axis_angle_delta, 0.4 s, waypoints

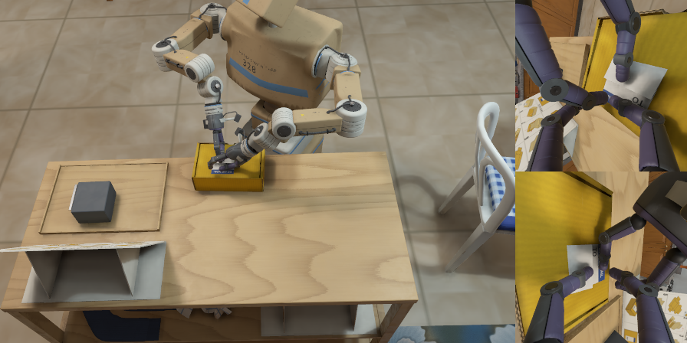R 498 89 953, 51 48 -71, 63 35 69, 23, tips 0 -20 146, 0 19 147. L 534 99 946, 35 -62 -70, -62 41 -67, 27, tips 0 21 145, 0 -23 146. Base. Camera 1182 756 2163, -47 -35 -81, -56 83 -4

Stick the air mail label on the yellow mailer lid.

right position: 0.1 0.0 -0.1; gripper: 2.2; thumb: 0.0 0.1 -0.1; index: 0.0 0.0 0.0
left position: -0.6 -0.2 -0.6; rotation: 0.10 0.34 -0.93 1.0; gripper: 4.3; thumb: 0.0 1.6 0.4; index: 0.0 0.0 0.0
base: 0.0 0.0 0.0
